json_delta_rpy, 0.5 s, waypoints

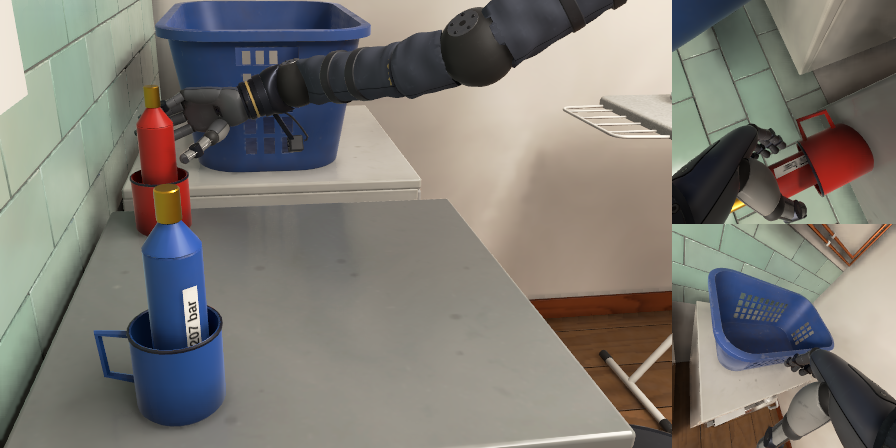R 555 39 382, 0 0 -100, 100 0 0, 96, tips 15 -12 123, 21 106 124, 4 106 125, -13 107 122, -28 104 102. L 712 521 119, 3 93 -37, -100 4 3, 78, tips 15 0 124, 21 -93 126, 4 -93 125, -13 -94 122, -28 -94 108. Camera -52 1119 413, 55 -73 -40, -80 -60 1

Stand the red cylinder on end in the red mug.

{"right": {"position": {"x": -0.3, "y": 0.0, "z": 0.2}}, "left": {"position": {"x": -32.5, "y": -60.2, "z": 56.9}, "grip": 0.82, "thumb": {"thumb_x": 0.1, "thumb_y": -0.1, "thumb_z": 0.0}, "index": {"index_x": -0.1, "index_y": 0.2, "index_z": 0.0}, "ring": {"ring_x": 0.0, "ring_y": 0.2, "ring_z": 0.0}, "little": {"little_x": -0.1, "little_y": -0.8, "little_z": -0.1}}}
